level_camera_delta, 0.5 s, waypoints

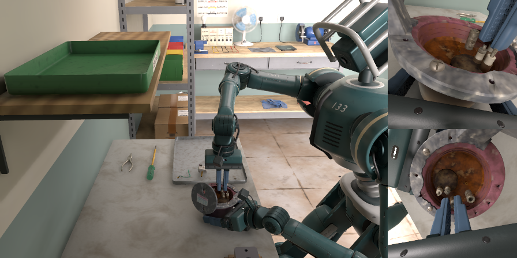R 85 605 955, -1 100 -1, -100 -1 2, 8. L 70 679 926, -73 29 61, 64 -2 77, 99. Base. Camera 703, 0 39 92, 100 1 0

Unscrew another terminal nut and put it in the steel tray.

R496500501500578500505 L500500500500500500490
